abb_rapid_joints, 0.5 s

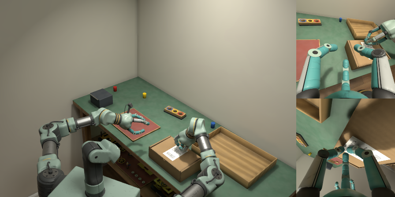R joints 79 22 -59 65 -133 96 34, 694 -100 895, 30 39 -87, -88 46 -10, 8, tips 0 -12 147, 10 6 146, -11 6 146. L joints 83 44 -80 90 -97 34 -60, 688 116 968, 61 -69 -40, -32 -67 67, 49, tips 0 33 147, 28 -16 147, -28 -16 147. Torso joints 251. Base. Camera -615 -467 2016, 78 34 -52, 41 -91 2
T_ROB_R: MoveAbsJ [79.0,22.0,-59.4,64.7,-132.5,95.6,33.9], vmax, fine, tool0;
T_ROB_R: g_MoveTo 8.2;
T_ROB_R: Set_thumb [0.0,-11.9,146.8];
T_ROB_R: Set_index [10.3,6.2,146.3];
T_ROB_R: Set_middle [-10.6,6.2,146.5];
T_ROB_L: MoveAbsJ [82.6,44.3,-79.7,89.6,-96.5,33.5,-60.2], vmax, fine, tool0;
T_ROB_L: g_MoveTo 49.1;
T_ROB_L: Set_thumb [0.0,32.6,146.8];
T_ROB_L: Set_index [28.1,-15.9,147.0];
T_ROB_L: Set_middle [-28.5,-16.0,146.6];
Set_torso [251.5];
Set_base [0.0,0.0,0.0];

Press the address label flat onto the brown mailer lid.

T_ROB_R: MoveAbsJ [78.1,21.9,-59.3,64.2,-132.7,94.4,33.8], vmax, fine, tool0;
T_ROB_R: g_MoveTo 11.0;
T_ROB_R: Set_thumb [0.0,-11.9,147.0];
T_ROB_R: Set_index [14.7,7.1,149.2];
T_ROB_R: Set_middle [-10.9,6.5,146.7];
T_ROB_L: MoveAbsJ [82.5,44.1,-79.6,89.3,-96.2,33.6,-60.6], vmax, fine, tool0;
T_ROB_L: g_MoveTo 49.0;
T_ROB_L: Set_thumb [0.0,32.7,146.8];
T_ROB_L: Set_index [28.3,-15.9,146.9];
T_ROB_L: Set_middle [-28.6,-16.0,146.5];
Set_base [0.0,0.1,0.0];
